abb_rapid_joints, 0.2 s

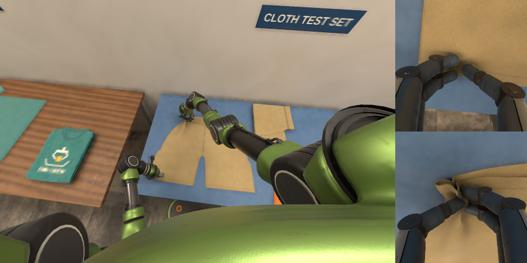R joints -6 38 31 43 -56 97, 672 -94 816, 0 0 -100, -37 -93 0, 0, tips 0 -4 138, 12 9 143, -12 9 143. L joints 4 -16 103 37 -102 71, 332 172 820, 0 0 -100, -33 -95 0, 3, tips 0 9 143, 12 -11 145, -12 -11 145. Torso joints 728. Base. Head -15 62. Camera 95 -16 1714, 45 -12 -88, -26 -97 0
T_ROB_R: MoveAbsJ [-6.2,38.0,31.0,43.2,-56.2,97.1], vmax, fine, tool0;
T_ROB_R: g_MoveTo 0.0;
T_ROB_R: Set_thumb [0.0,-4.1,138.5];
T_ROB_R: Set_index [11.5,8.5,142.9];
T_ROB_R: Set_middle [-11.5,8.7,143.3];
T_ROB_L: MoveAbsJ [3.5,-15.9,103.1,37.2,-102.0,70.5], vmax, fine, tool0;
T_ROB_L: g_MoveTo 3.1;
T_ROB_L: Set_thumb [0.0,9.1,142.6];
T_ROB_L: Set_index [11.5,-11.1,144.7];
T_ROB_L: Set_middle [-11.5,-11.0,144.7];
Set_torso [727.8];
Set_base [0.0,0.0,0.0];
Set_head [-15.0,61.9];

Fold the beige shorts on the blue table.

T_ROB_R: MoveAbsJ [-5.8,37.6,31.3,43.3,-56.4,96.8], vmax, fine, tool0;
T_ROB_R: Set_thumb [0.0,10.9,130.5];
T_ROB_R: Set_index [11.5,-7.5,135.9];
T_ROB_R: Set_middle [-11.5,-7.3,136.3];
T_ROB_L: MoveAbsJ [2.9,-16.0,103.3,37.4,-101.7,71.1], vmax, fine, tool0;
T_ROB_L: g_MoveTo 6.2;
T_ROB_L: Set_thumb [0.0,11.1,145.6];
T_ROB_L: Set_index [11.5,-10.1,146.7];
T_ROB_L: Set_middle [-11.5,-10.0,146.7];
Set_base [-0.2,0.0,0.0];
